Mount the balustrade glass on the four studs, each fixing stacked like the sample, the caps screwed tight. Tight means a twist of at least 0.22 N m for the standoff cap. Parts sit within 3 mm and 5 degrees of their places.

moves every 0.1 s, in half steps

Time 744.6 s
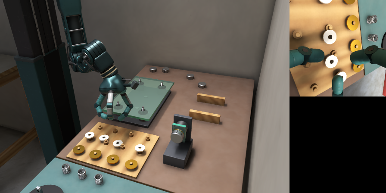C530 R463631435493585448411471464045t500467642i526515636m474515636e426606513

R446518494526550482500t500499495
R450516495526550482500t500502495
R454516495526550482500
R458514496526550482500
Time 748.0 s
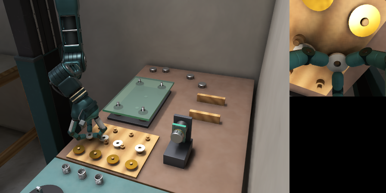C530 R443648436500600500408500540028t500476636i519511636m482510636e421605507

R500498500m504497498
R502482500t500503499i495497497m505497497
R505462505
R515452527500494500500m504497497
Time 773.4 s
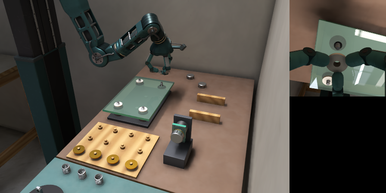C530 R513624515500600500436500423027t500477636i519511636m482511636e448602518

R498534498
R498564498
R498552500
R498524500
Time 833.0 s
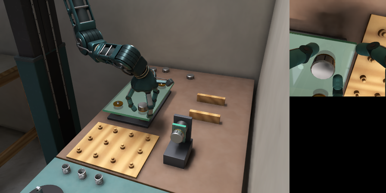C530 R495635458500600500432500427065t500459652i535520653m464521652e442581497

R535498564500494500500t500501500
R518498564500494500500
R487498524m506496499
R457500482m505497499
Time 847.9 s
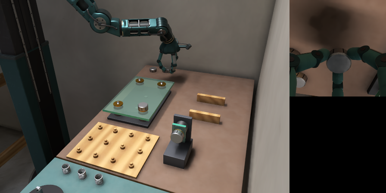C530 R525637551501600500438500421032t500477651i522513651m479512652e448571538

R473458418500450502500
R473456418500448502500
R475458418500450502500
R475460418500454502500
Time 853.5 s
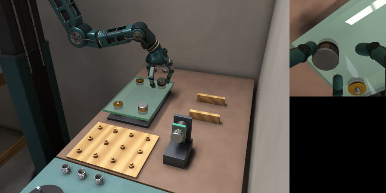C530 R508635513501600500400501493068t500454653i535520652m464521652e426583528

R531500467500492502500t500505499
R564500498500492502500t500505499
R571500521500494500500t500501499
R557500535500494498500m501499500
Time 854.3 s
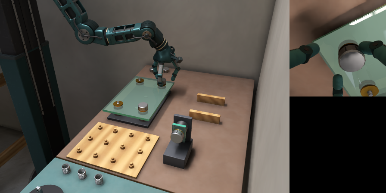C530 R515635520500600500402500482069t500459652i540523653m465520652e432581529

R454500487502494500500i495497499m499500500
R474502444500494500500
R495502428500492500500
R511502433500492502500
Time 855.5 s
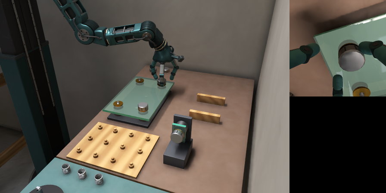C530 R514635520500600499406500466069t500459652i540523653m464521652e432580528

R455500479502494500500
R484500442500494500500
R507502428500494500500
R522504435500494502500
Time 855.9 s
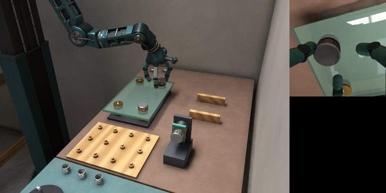C530 R509634512501600500408501461069t500454653i536521652m464521652e429581525

R542502473500494502500
R558498517500492500500t500504499
R557498543498492500500t500501500
R541498552498494498500
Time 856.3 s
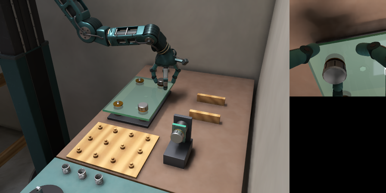C530 R518635512499600500410499456069t500459652i536521652m459524653e440575523

R501498549500494498500m506496499
R454502540500494500500
R430502524500494500500m501499500
R430498505502492500500
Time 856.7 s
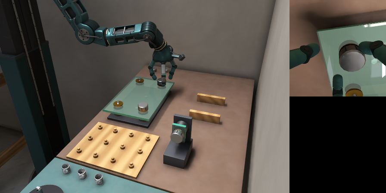C530 R513635520500600499413500452069t500459652i540523653m465520652e433580527

R457500471502492500500
R495500438500494500500i496498500
R521502431500494502500i499499500
R534502439500494502500
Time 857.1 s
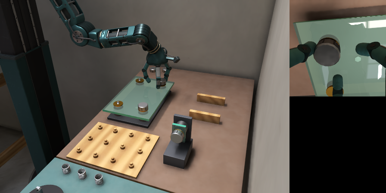C530 R509635511500600500416500446069t500454653i535520652m464521652e432580523

R544502480500494502500
R554498526500494500500i501500500
R547498554498492498500
R531498561500492498500
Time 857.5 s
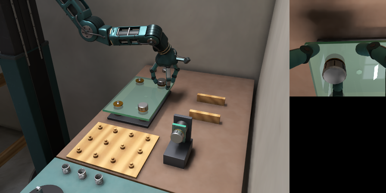C530 R519635513499600500419500442070t500459653i536520652m459524653e442574522

R493498550500494498500m506496499
R449502531500494500500
R427502511500494500500m501499500
R434498496500494500500
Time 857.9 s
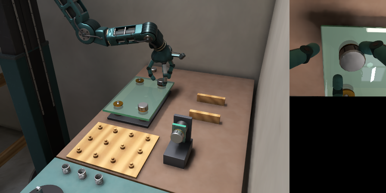C530 R512635520500600499422500438069t500459652i541523653m465520652e434579526

R482500478i494497499
R533500465i495497500
R539500475i499499500
R518502489
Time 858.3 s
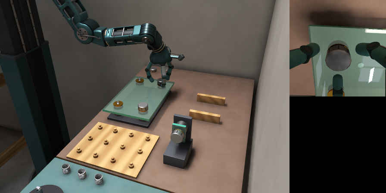C530 R513635515500600500423500437065t500459652i535520652m464521652e436578523

hold
hold
hold
hold
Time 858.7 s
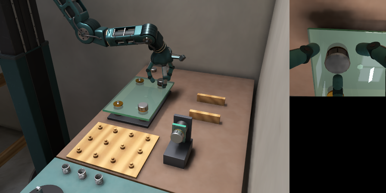C530 R513635515500600500423500437065t500459652i536521652m464521652e437577523

hold
hold
hold
R498500502
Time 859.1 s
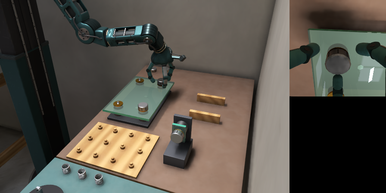C530 R514635515500600500423500437065t500459652i536521652m464521652e437577523

hold
hold
R482500486500496500500
R469500472502494500500
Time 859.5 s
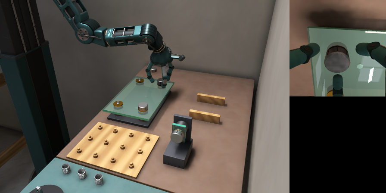C530 R512635514500600499423500436065t500459652i536521652m464521652e435578523

R489500459502492500500
R524500458500492500500t500501500
R544500492498494500500
R552500538500494500500t500504499
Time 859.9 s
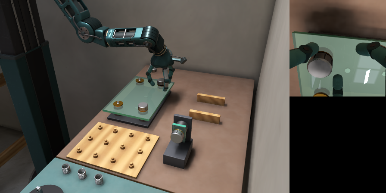C530 R515635508500600500427500432066t500458653i536521652m464521652e440575519

R543500561500492500500t500501500
R523498563500492500500
R483498546500494498500t500499500
R441500522500494500500m505497499
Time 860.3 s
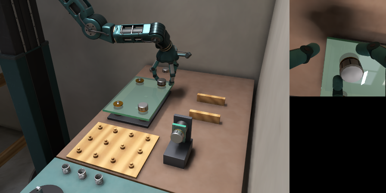C530 R518635520500600500431500428066t500459653i536521652m463521653e442574524

R425502500500494500500m501499500
R434500484500494500500
R469500460502492502500i494496499
R513500439500492502500
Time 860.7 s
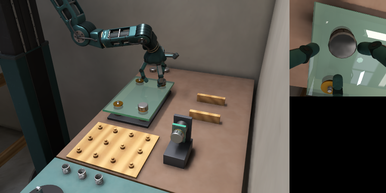C530 R506635516500600500435500424067t500458652i537521652m464521653e433580524

R542502441500494500500i499499500
R551502455500494500500
R550502495500494502500t500505500
R543498543500494500500
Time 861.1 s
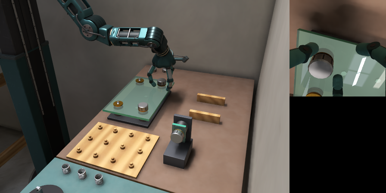C530 R516635509499600500439500421066t500458652i536521652m464521653e444572518

R528498566498492498500t500501500
R512496567500492498500
R475498544500494498500m507496499
R441502513500494500500
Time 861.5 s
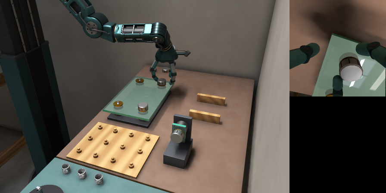C530 R517634521500600500444500417066t500459653i536521652m463521653e444573523

R427502488500494500500m501499500
R436500472502494500500
R476500457502494502500i494497499
R523500443500492502500
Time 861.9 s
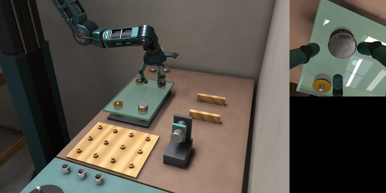C530 R506635515500600500448501415066t500459653i537521652m465520653e435578522

R551500446500492502500i499499500
R558502464498494500500
R550502503498494500500
R534498549500494500500t500503500
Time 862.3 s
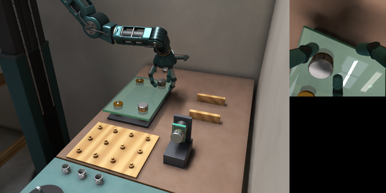C530 R517635509500600500453500412066t500458653i536521652m465520653e448569516

R515496570500494498500t500501500
R499498569500492498500
R470500541500492498500
R440502503500494500500m505497499
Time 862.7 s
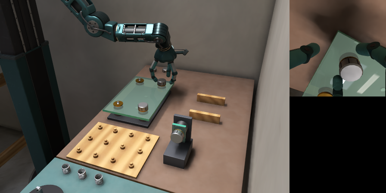C530 R516635521500600500458500409066t500459653i536521652m463521653e446572522

R431502475500494500500m501499500
R442500463502494502500
R482500454502494502500
R532500447500492500500i496497499
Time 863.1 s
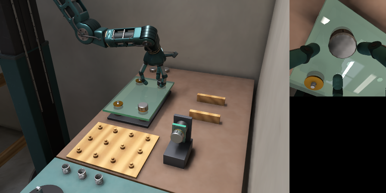C530 R506635514500600500463501407066t500459653i537521653m464521653e438576520

R559500456500492500500i499499500
R564500473498494500500t500501500
R549500511498494500500t500505499
R525500553500494500500
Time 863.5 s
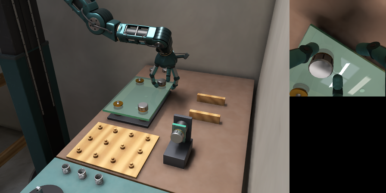C530 R518635510500600500469500405066t500458653i536521653m464521653e451565515

R503498572500494500500t500501500
R489496569500494500500
R465498534500494498500t500499500m506496499
R440502493500492500500
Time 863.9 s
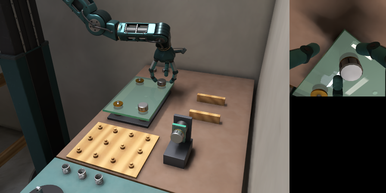C530 R515634522500600500473500404066t500459653i536521653m463521653e447570522

R435502465500492500500m501499500
R450502454502494500500
R491502451502494502500
R539498452500494502500i495497499
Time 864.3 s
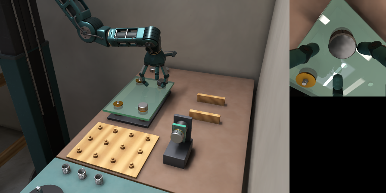C530 R507635513500600501479501402067t500458652i537521653m464520653e441574519

R565498465498494500500i499499500
R566502484498494500500t500502500
R545498521500492500500t500506500
R516498558500492500500
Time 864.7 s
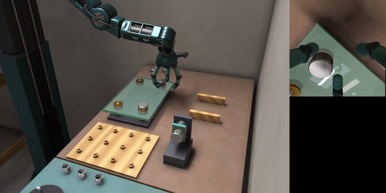C530 R519635511499600500484500401066t500458653i536521653m465520653e456561514

R493498572500494498500t500501500
R480498563500494498500
R477500512m506496499
R475502461m505497499
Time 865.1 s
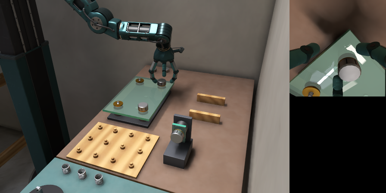C530 R516635521501600499489500401066t500459653i536521653m463521653e451567520

R484502456m501499500
hold
R499498496
hold
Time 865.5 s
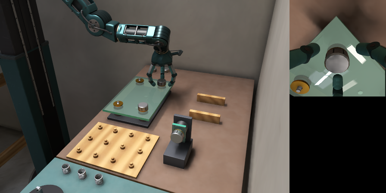C530 R514635515500600500489500401065t500459653i536521653m465520653e449568518

hold
R500500502
R491500506500498500500
R474500520500496500500
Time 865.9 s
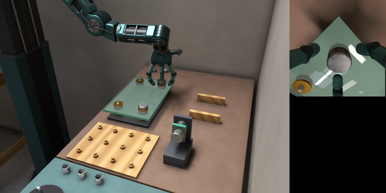C530 R513635516500600500489500401065t500459653i536521653m464521653e448569519

R461500513500494500500
R458500484500492500500
R483502462500492502500
R529502457502492502500i494496499
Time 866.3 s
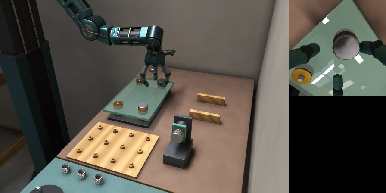C530 R506635514500600500494500400067t500459653i538522653m464521653e443572518

R558498464500494500500
R553500479500496500500i499500500
R549500491498496500500
R530498502498490500500t500506499
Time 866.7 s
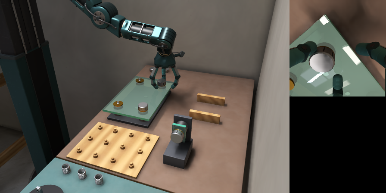C530 R517635509500600500499500400067t500456653i535520653m464521653e458557513

R491500527500468498500
R461502544500452498500t500501500
R467502533500468500500t500499500
hold
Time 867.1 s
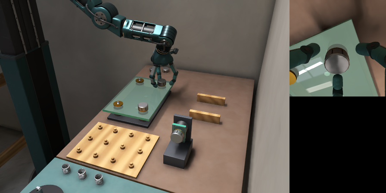C530 R513635515500600500524500403065t500459653i536521653m464521653e456561517

hold
hold
hold
Rt500501500i499499500m501499500
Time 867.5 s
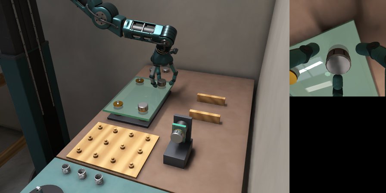C530 R514636515500600500524500403066t500459652i536521653m464521653e457561517

Rt500505500i495497500m505497500
hold
Rt500505500i495497500m505497500
Rt500505500i495497500m505497500
